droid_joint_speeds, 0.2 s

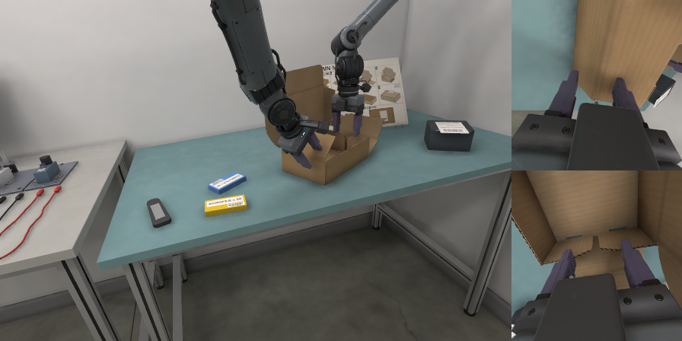R joints 61 22 -112 83 -53 -23 59, 379 -115 84, 1 0 -100, 100 0 1, 67. L joints 44 48 -99 91 -25 3 118, 335 142 91, 0 -60 -80, 1 -80 60, 51. Torso joints 658. Base. Camera -117 732 408, 69 -58 -43, -68 -73 -10

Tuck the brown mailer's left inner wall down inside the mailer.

[0.00, 0.00, 0.00, 0.00, 0.00, 0.00, 0.00, 0.28, 0.00, 0.00, 0.00, 0.00, 0.00, 0.00, 0.00, 0.45, 0.000, 0.000, 0.000, 0.00]
